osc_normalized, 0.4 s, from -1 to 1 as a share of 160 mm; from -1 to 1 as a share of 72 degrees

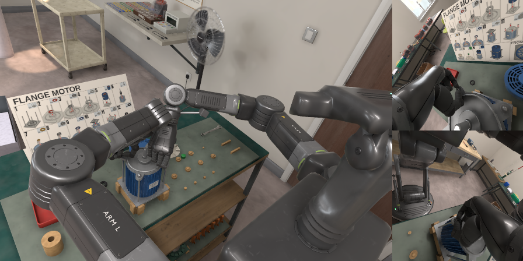R 433 -45 1043, 0 0 -100, -66 75 0, 1, tips 17 34 106, 19 56 107, 6 43 74, -9 40 66, -21 39 59. L 530 55 1042, -2 -3 -100, -69 -72 3, 1, tips 18 -35 105, 19 -57 108, 6 -44 73, -9 -40 65, -21 -39 59. Base. Camera -4 337 1664, 52 -59 -62, -64 -75 17

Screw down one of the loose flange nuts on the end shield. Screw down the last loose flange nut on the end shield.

[0.010, -0.010, -0.005, 0.009, 0.002, -0.365, 1.00, -0.004, 0.009, -0.006, -0.002, -0.015, -0.002, -0.002, -0.001, -0.028, -0.006, 0.000, -0.016, -0.001, 0.007, -0.018, 0.011, 0.007, -0.001, 0.000, 0.001, -0.370, 1.00, 0.001, -0.019, -0.008, 0.005, 0.027, -0.004, 0.000, -0.001, -0.015, -0.006, 0.000, -0.016, 0.003, 0.000, -0.015, 0.000, 0.000, 0.000]
